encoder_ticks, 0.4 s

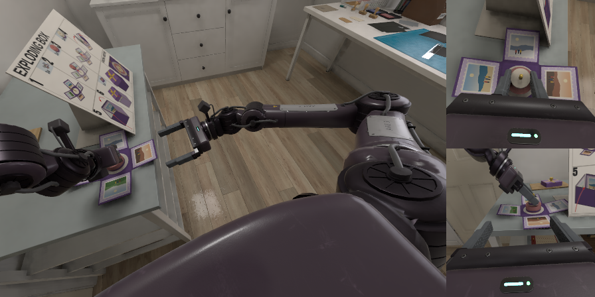R joints 61 64 -83 114 -10 32 -119, 447 -16 57, 8 99 -14, 100 -8 0, 110. L joints 118 47 -118 130 -61 -31 -17, 506 147 42, 67 -6 -74, -8 -100 0, 34. Torso joints 555. Base. Camera 119 -34 455, 51 -27 -82, -46 -89 0
2739,2773,1100,3348,1935,2409,692,110,3388,2588,711,3527,1348,1699,1852,34,555,0,0,2048

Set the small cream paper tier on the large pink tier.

2739,2773,1100,3348,1935,2409,692,110,3388,2587,711,3527,1348,1700,1852,46,555,0,0,2048
